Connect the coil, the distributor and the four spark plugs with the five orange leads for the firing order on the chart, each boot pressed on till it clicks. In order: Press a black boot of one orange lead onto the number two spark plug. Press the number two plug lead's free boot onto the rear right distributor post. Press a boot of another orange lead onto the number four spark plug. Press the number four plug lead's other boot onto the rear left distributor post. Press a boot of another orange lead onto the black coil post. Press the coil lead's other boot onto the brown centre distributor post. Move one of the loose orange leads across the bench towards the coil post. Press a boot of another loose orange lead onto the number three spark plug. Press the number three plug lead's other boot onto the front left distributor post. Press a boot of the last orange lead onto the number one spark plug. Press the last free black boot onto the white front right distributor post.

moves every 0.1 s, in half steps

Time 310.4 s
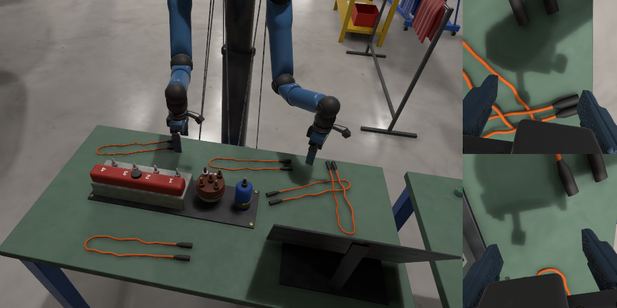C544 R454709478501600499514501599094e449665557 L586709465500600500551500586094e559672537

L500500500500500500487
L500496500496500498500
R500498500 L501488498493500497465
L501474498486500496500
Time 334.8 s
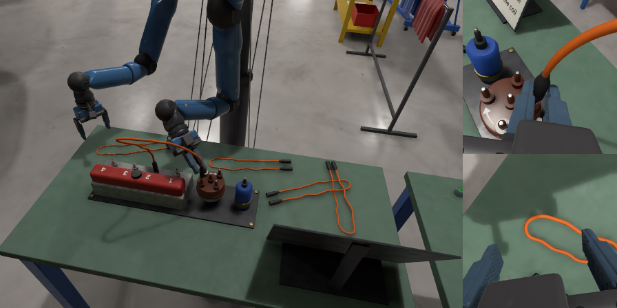C544 R365709491500600499572501569094e409665557 L479687420552557437423500437016e500680512

hold
hold
hold
hold
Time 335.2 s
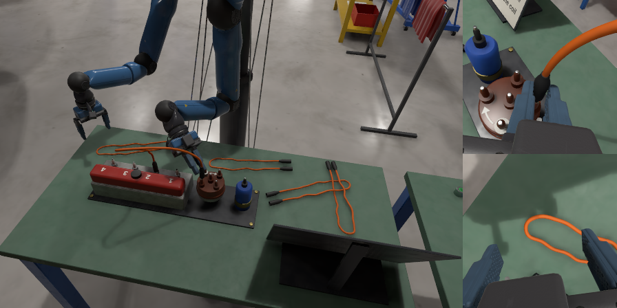C544 R365709491500600499572501569094e409665557 L479688420552557437423500437016e500680513

hold
hold
hold
hold
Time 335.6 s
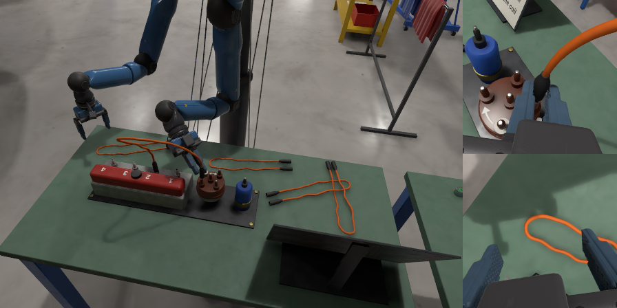C544 R365709491500600499572501569094e409665557 L479688420552557437423500437016e500680513

L500504500
L500508500502500501500
L500512500
L500518500503500503500
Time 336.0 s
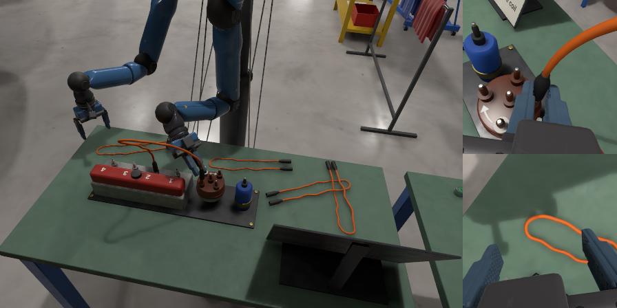C544 R365709491500600499572501569094e409665557 L479690420552558437423500437016e500680513

L502526501
L500532500
L500536500
L502540501
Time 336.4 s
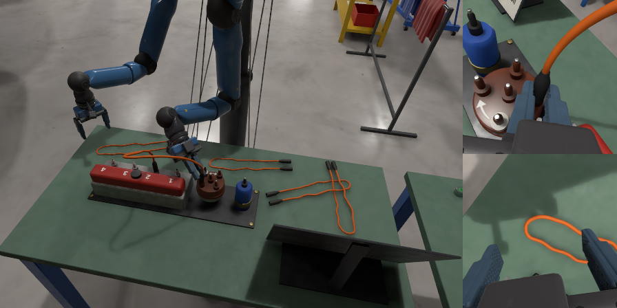C544 R365709491500600498572501569094e409664557 L478695420551558436423499437016e501679514

L503542499
L503538497
L504526495
L504512495
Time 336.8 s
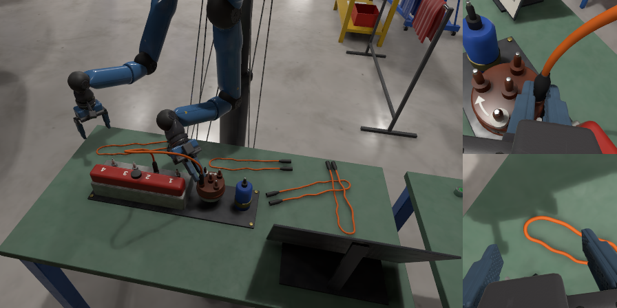C544 R365709491500600498572501569094e409665557 L478697420552557436423499437016e502679515

L504502495
L504494495
L504492495
hold
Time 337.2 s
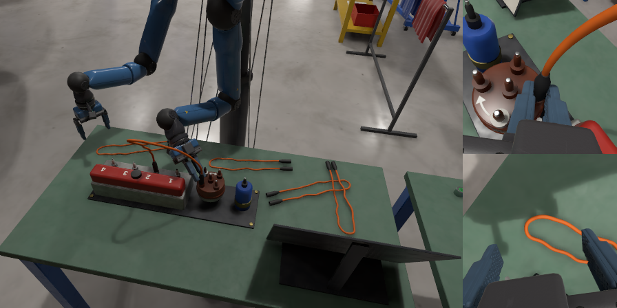C544 R365709491500600499572501569094e409665557 L478697420551560438423500437016e501679514

hold
hold
hold
hold
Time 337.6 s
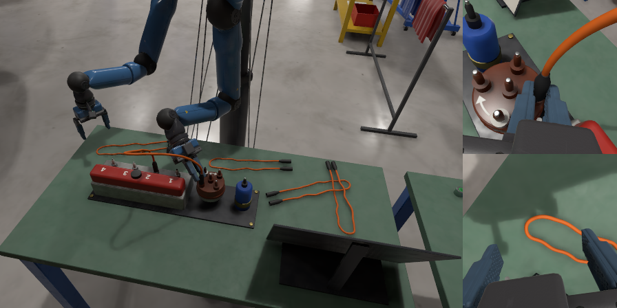C544 R365709491500600499572501569094e409665557 L478697420551560438423500437016e501679514

hold
hold
L504498495
L504502495496500498510
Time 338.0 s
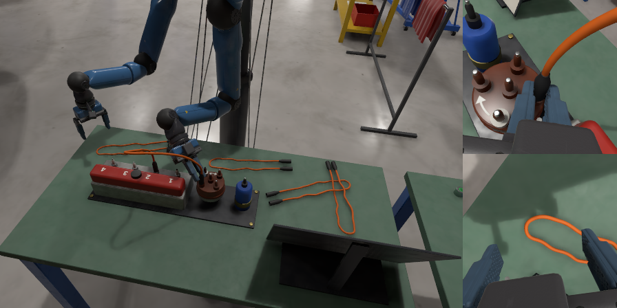C544 R365709491500600498572501569094e409665557 L478697420551560438423500437016e501679514

L504504495
hold
hold
hold
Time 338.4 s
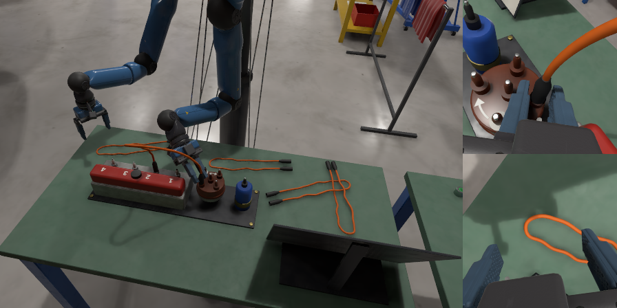C544 R365709491500600499572501569094e409665557 L479698420551559437423500437026e502679515

L496494505
L492488514
L488482523
L485478535500500500503
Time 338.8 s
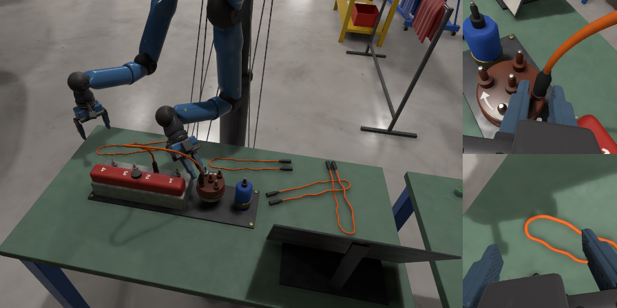C544 R365709491500600499572501569094e409665557 L477695423551559437423500437026e502679514

L484474550
L484472561499502502507
L474474569494510504500
L461478573490516507511
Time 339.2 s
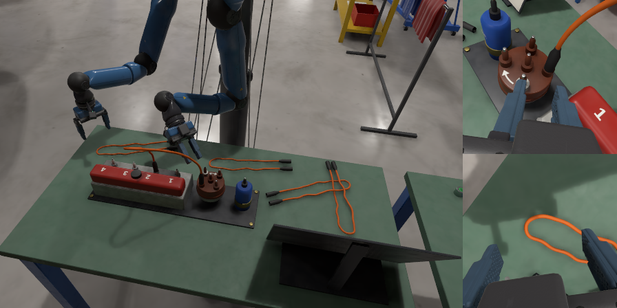C544 R365709491500600499572501569094e409665557 L471689437546558433419496441037e508678516

L446478568488524512500
L432480560485528515500
L431482548486528516500
L438486536489524515500
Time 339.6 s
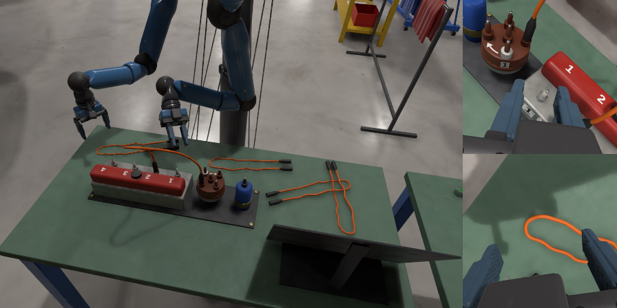C544 R365709491500600499572501569094e409665557 L457685450525554420410482460037e517677512

L454490525492518512500
L470494517495512506500
hold
L497498503499502502500
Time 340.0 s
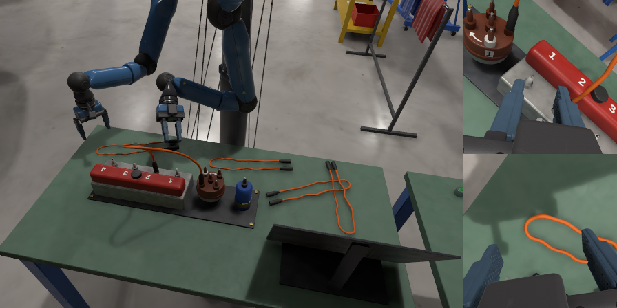C544 R365709491500600499572501569094e409665557 L452684453517552416409477467037e518677509

hold
L500500500
hold
B500496505
B500489514
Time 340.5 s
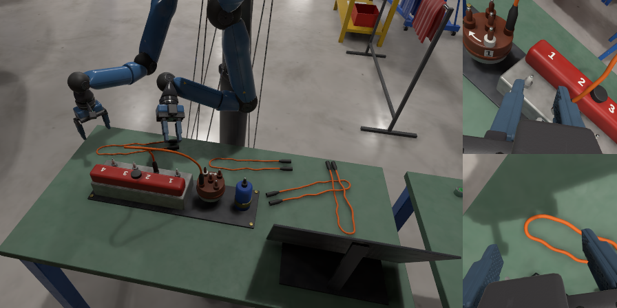C544 R365709490500600499572501570094e409665557 L452684453517552416409476467037e518677510

B500480524
B499472533
B499465542
B500459551
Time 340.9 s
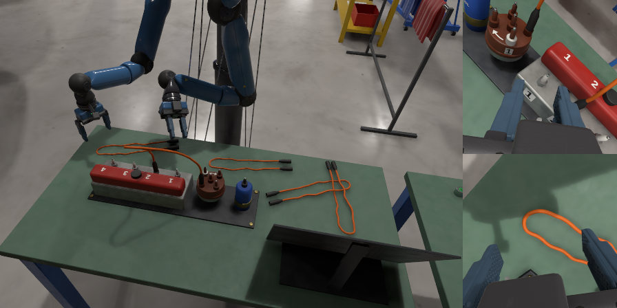C544 R367709489500600499565501576094e404665559 L457684460525552419413476458037e517677523

B501454557
B501450563
B501446568
B501443572
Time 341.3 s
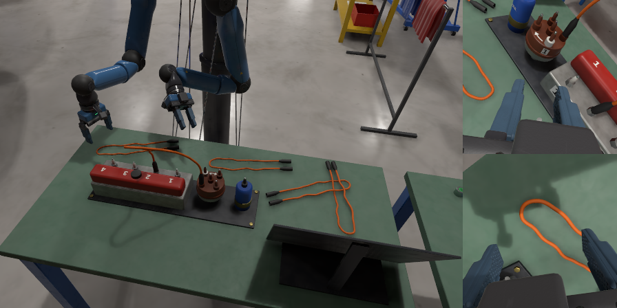C544 R371709486500600499549501587094e393665562 L465684475540552425422476442037e511677549

B501441573
B501441573
B501442572
B501444571
